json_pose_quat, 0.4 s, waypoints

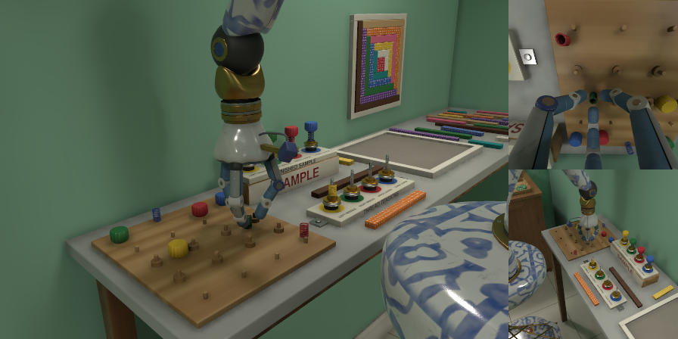R 448 152 37, -1 -1 -100, 32 95 -1, 24, tips 0 -20 147, 18 10 147, -17 10 147. Base. Camera -80 468 314, 80 -51 -32, -54 -84 -4
{"arm": {"position": [0.448, 0.152, 0.037], "rotation": [0.003, -0.164, -0.986, 0.004], "gripper": 0.024, "thumb": [0.000, -0.020, 0.147], "index": [0.018, 0.010, 0.147], "middle": [-0.017, 0.010, 0.147]}, "base": [0.000, 0.000, 0.000]}

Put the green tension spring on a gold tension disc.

{"arm": {"position": [0.448, 0.152, 0.030], "rotation": [0.002, -0.164, -0.986, 0.004], "gripper": 0.012, "thumb": [0.000, -0.015, 0.147], "index": [0.013, 0.007, 0.147], "middle": [-0.012, 0.007, 0.147]}}
